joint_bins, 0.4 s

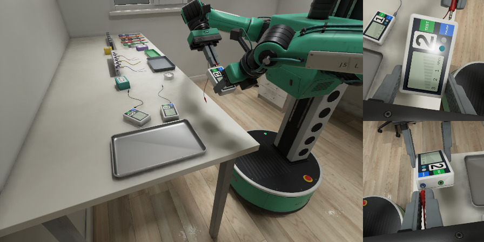R joints 103 28 -87 100 -51 56 -37, 513 80 210, -17 72 -67, 97 24 0, 7. L joints -48 118 57 120 131 -48 -35, 510 183 163, 15 -65 -74, -97 -23 0, 59. Torso joints 418. Camera 776 681 430, -18 -78 -59, -97 24 -2

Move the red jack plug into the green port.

126 127 131 117 131 136 120 0 128 128 128 128 128 128 128 115 128
